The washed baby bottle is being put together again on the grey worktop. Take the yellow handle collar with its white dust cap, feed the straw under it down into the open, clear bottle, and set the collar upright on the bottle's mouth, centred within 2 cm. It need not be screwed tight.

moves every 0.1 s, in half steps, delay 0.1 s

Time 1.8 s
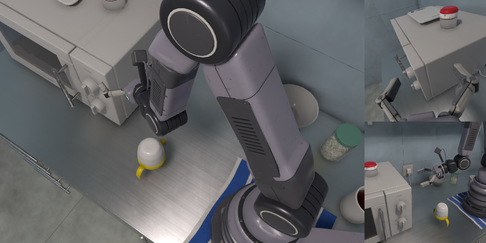C562 R468643358447539575579491561092

hold
R500502500500500497500
R501506498497500490500
R504510498495498479500
R505518496491496468500
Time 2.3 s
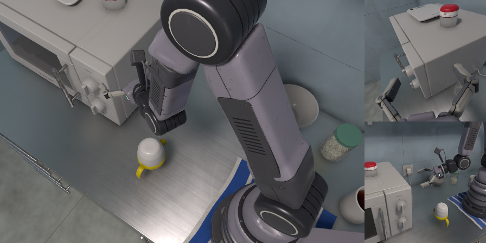C562 R469643358449542575578488561092

R508524493485492459500
R511530488478488452500
R513532485474482451500
R513532482469476455500
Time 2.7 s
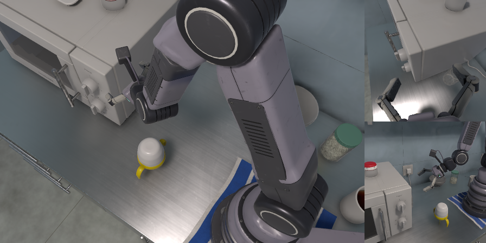C562 R471650355462568563565471570092

R513532479467470461500
R515530479468468466500
R518530479467466473500
R518532479467460481500
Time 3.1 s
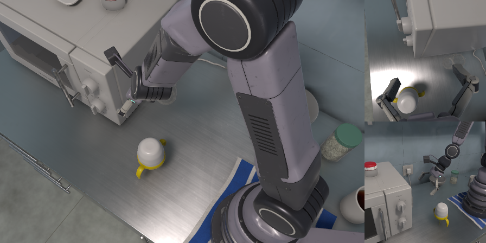C562 R474655352470586541544474586092

R519534477466456485500
R518532479468458493500
R517528480470462500500
R518532479472462507500
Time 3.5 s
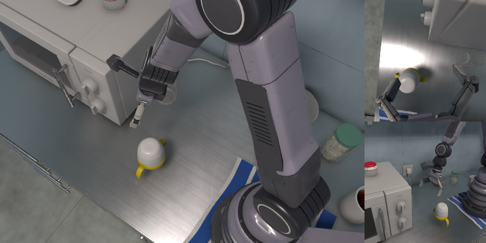C562 R478662347469595507512497599092

R524536478472458511500
R527538477473460517500
R527538477475462524500
R529538477477468531500
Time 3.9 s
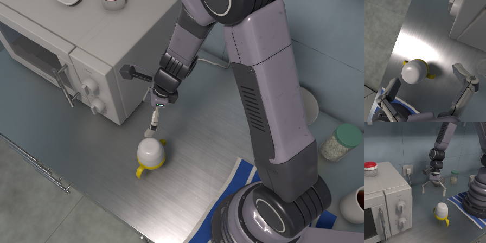C562 R482669343462591482487514598092

R531536481483472537500
R532534484489478542500
R533532485495482544500
R532530487501488543500
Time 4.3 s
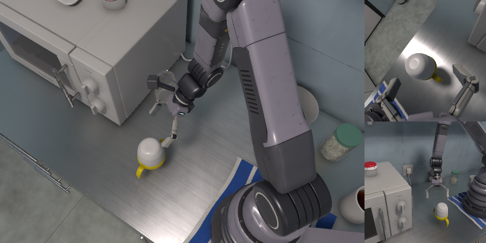C562 R488676339444574464465518592092

R530526490506494542500
R523520492508498533500
R518514496508500523500
R511508498505500514500
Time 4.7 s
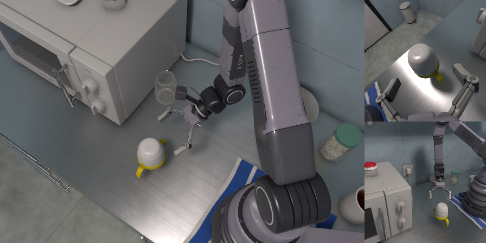C562 R494681337427558464458504591092

R506506499503500510500
R503504500
R503502500502500501500
hold
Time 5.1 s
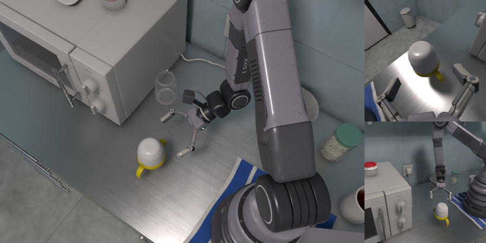C562 R495682337424554465458500591092

hold
R491502496
R480506490500498500500
R464516481500496500500
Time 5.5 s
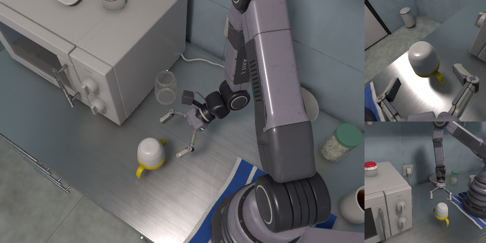C562 R493682336424555465458500591092

R452526477
R451530476500498500500
R458530479
R469522485
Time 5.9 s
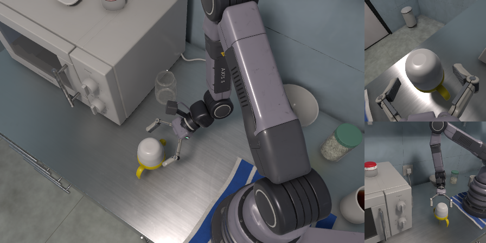C562 R484688331425555464456500590092

R478514489
R489508494
hold
hold
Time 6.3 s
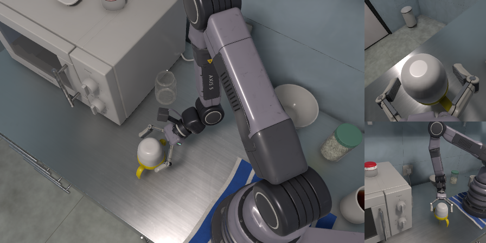C562 R481690330425555464456500590092

hold
R500498500500500500471
hold
R500500500
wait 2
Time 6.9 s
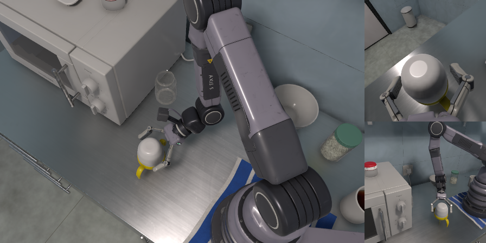C562 R481690330425555464457500590081

hold
hold
hold
R500494500500500500494
R500486500
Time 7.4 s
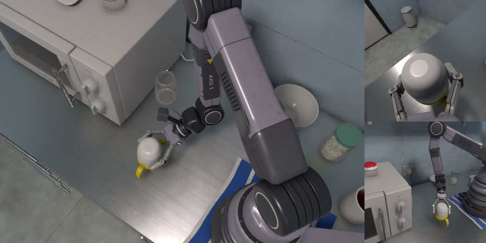C562 R481690330425555464457500590067

R500476500
R500468500
R500454500
R500438500
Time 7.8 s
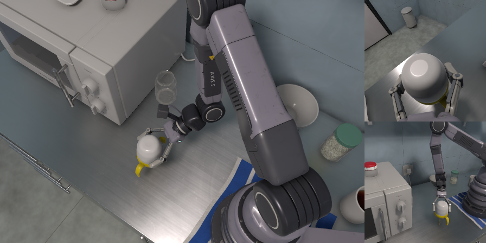C562 R481686330425555464457500590067

R499438502
R500452500
R500470500
hold
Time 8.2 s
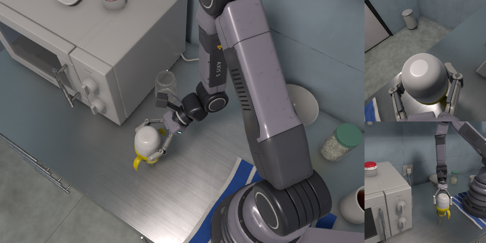C562 R481674330425555464456500590067

hold
hold
hold
hold
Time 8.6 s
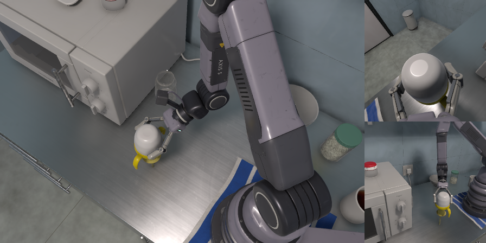C562 R481673330425555464456500590067

hold
hold
hold
hold
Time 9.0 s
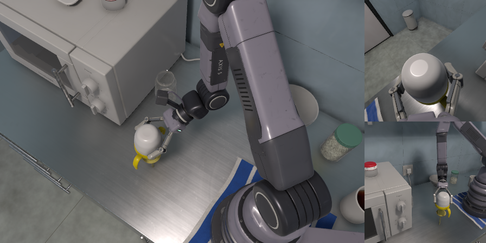C562 R481673330425555464456500590067

hold
hold
hold
hold
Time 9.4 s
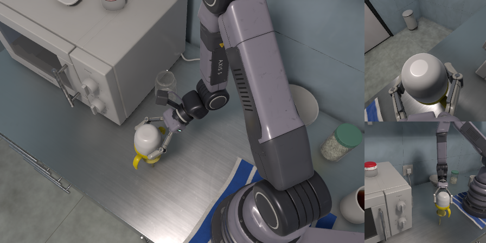C562 R481673330425555464456500590067

hold
hold
hold
hold
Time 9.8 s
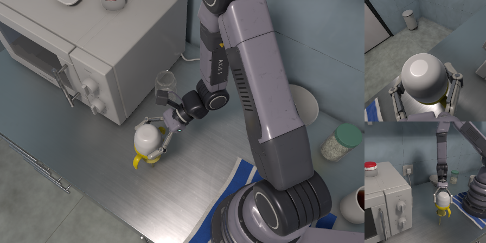C562 R481673330425555464456500590067

hold
hold
hold
R509494502496502499500
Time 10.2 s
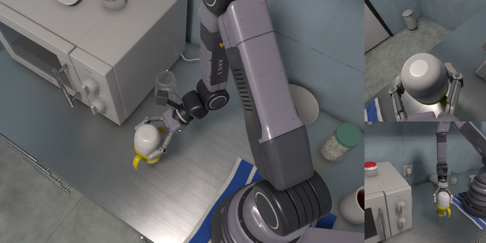C562 R481673330425555464456500590067

R521490505491504496500
R540488510483506490500
R556494512474508481500
R566518511470512470500
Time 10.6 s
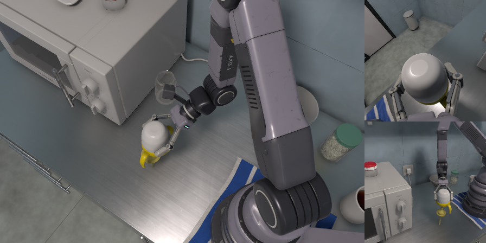C562 R489671332427556460461514591067

R570546509467514463500
R568570508466514458500
R562584506467512453500
R556594504470514456500
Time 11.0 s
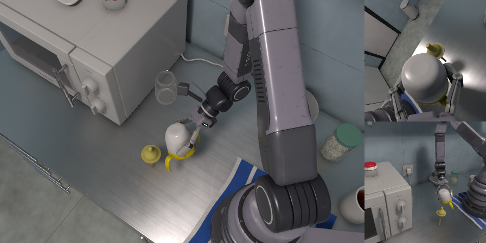C562 R501681333438563454475541588067

R548596503475516459500
R532584501481512471500
R517566500490506483500
R507546500
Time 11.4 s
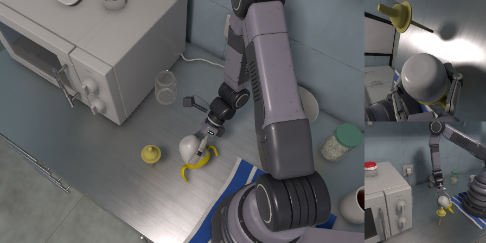C562 R510701334451569447496559581067

R503528500
R500512500
hold
hold
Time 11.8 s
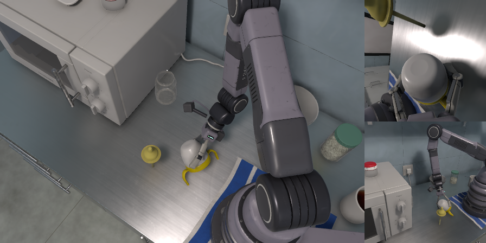C562 R510705334451570448497559581067

R500500500500502500519
hold
R500500500500500500500
hold
hold
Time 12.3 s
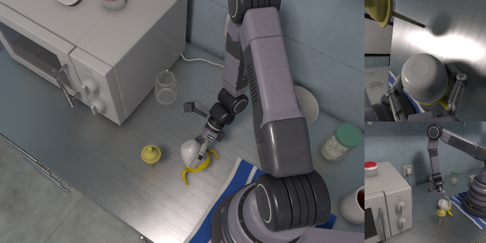C562 R510705334451570448497559581078

hold
R503494502
R508486509
R517474520
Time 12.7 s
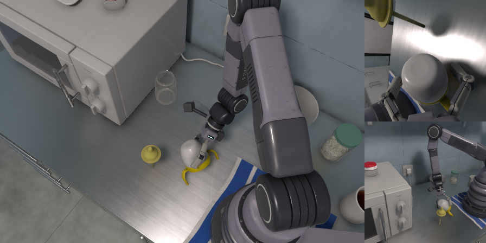C562 R510704334451570448497558581086

R529458531
R528450536504498505500
R512452531511494513500
R487456521519488521500
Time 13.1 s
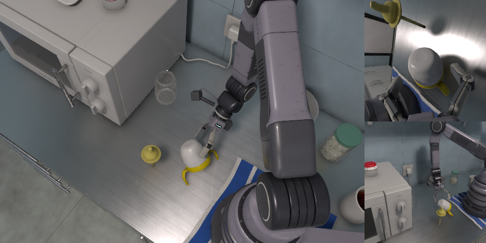C562 R515695341450570449495557582086

R464456505523484532500
R447456491529482539500
R437458484532482544500
R435460480534482542500
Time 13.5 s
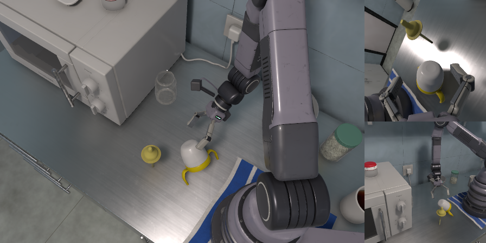C562 R507686341439565455474537589086

R438464477533484539500
R448470479529488534500
R461476486524492525500
R474484491515496516500
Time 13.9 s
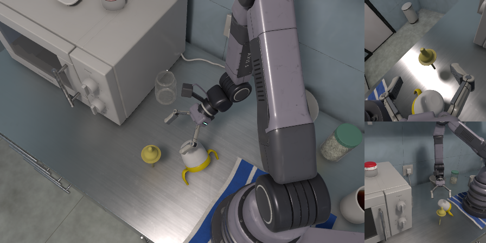C562 R496679337427557462458508591086

R485492494508496509500
R495498496504498505500
R498498499
hold
